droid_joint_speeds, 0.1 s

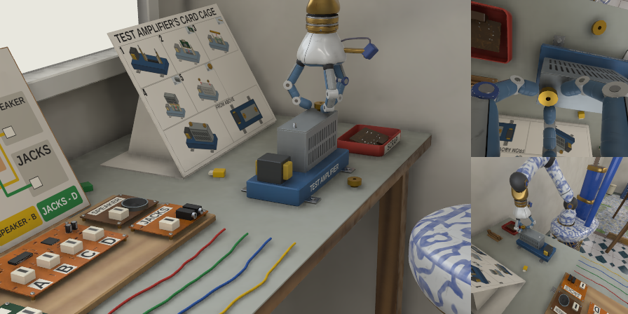R joints 53 36 77 102 -37 72 -56, 489 16 113, 1 0 -100, 0 100 0, 34, tips 0 -25 132, 22 13 132, -21 13 133. Torso joints 406. Camera -461 1105 503, 70 -64 -32, -68 -73 -2

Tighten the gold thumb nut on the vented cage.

[0.11, 0.36, 0.39, 0.02, -0.36, 0.25, -1.89, 0.76, 0.000, 0.000, 0.000, 0.000, 0.000, 0.000, 0.000, 0.000, 0.000, 0.000]
